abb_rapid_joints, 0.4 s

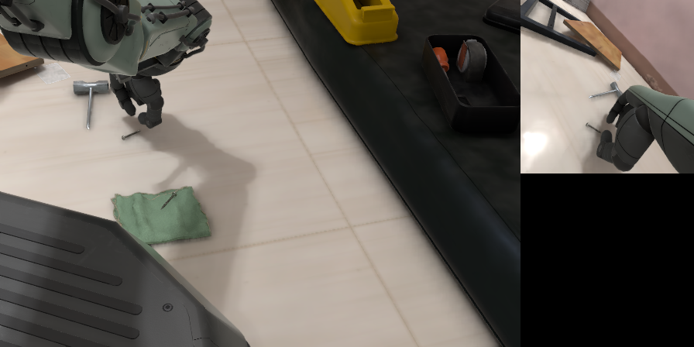R joints -4 35 34 37 -51 -74, 701 154 27, 3 -2 -100, 52 86 0, 8, tips 22 37 128, 24 75 131, 8 53 89, -14 48 79. Torso joints 8. Camera -148 -321 684, 75 22 -63, 31 -95 3
MoveAbsJ [-4.3,35.0,34.4,37.5,-51.3,-74.5], vmax, fine, tool0;
g_MoveTo 7.5;
Set_thumb [21.8,37.3,128.3];
Set_index [23.9,75.1,130.6];
Set_middle [8.3,52.9,89.3];
Set_ring [-13.8,48.2,79.3];
Set_torso [7.9];

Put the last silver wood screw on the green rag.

MoveAbsJ [-4.4,34.5,35.3,37.2,-51.2,-73.6], vmax, fine, tool0;
g_MoveTo 7.7;
Set_thumb [22.3,37.6,128.4];
Set_index [23.8,74.9,130.5];
Set_middle [8.3,52.9,89.0];
Set_ring [-13.7,48.1,79.0];
